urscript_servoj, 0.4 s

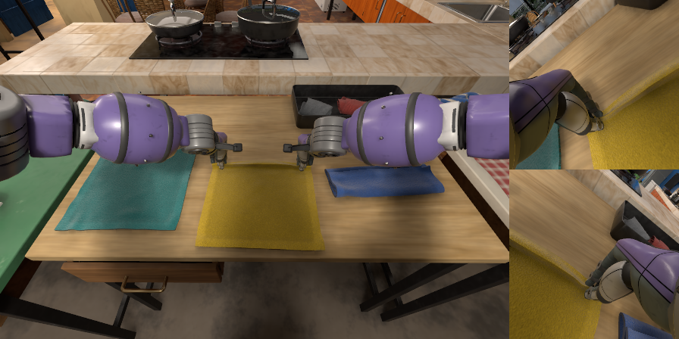R joints 114 31 -121 86 -135 45 -94, 615 -139 818, 0 0 -100, 100 -4 0, 1, tips 15 37 126, 21 54 127, 4 53 127, -13 55 121. L joints 112 27 -117 82 47 -45 82, 623 99 817, 1 0 -100, -100 3 -1, 2, tips 15 -37 125, 21 -54 126, 4 -54 125, -13 -50 122. Torso joints 426. Base. Head 0 49. Camera 166 0 1305, 66 0 -75, 0 -100 0
servoj([1.9929, 0.5477, -2.1035, 1.4943, -2.3475, 0.7906, -1.6461]) # right
rq_move(252) # right
set_thumb([0.015, 0.037, 0.126]) # right
set_index([0.021, 0.054, 0.127]) # right
set_middle([0.004, 0.053, 0.127]) # right
set_ring([-0.013, 0.055, 0.121]) # right
servoj([1.9553, 0.4633, -2.0501, 1.4250, 0.8141, -0.7899, 1.4246]) # left
rq_move(250) # left
set_thumb([0.015, -0.037, 0.125]) # left
set_index([0.021, -0.054, 0.126]) # left
set_middle([0.004, -0.054, 0.125]) # left
set_ring([-0.013, -0.050, 0.122]) # left
set_torso([0.426])
set_base([0.000, 0.000, 0.0000])
set_head([0.0014, 0.8496])

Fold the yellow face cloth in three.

servoj([1.9897, 0.5497, -2.1054, 1.5003, -2.3502, 0.7944, -1.6422]) # right
rq_move(255) # right
set_thumb([0.017, 0.062, 0.115]) # right
set_index([0.020, 0.038, 0.120]) # right
set_middle([0.005, 0.045, 0.122]) # right
set_ring([-0.013, 0.048, 0.121]) # right
servoj([1.9506, 0.4644, -2.0526, 1.4274, 0.8121, -0.7907, 1.4259]) # left
rq_move(255) # left
set_thumb([0.016, -0.048, 0.122]) # left
set_index([0.021, -0.045, 0.123]) # left
set_middle([0.004, -0.048, 0.124]) # left
set_ring([-0.013, -0.047, 0.122]) # left
set_base([0.000, 0.000, -0.0001])
set_head([0.0024, 0.8491])
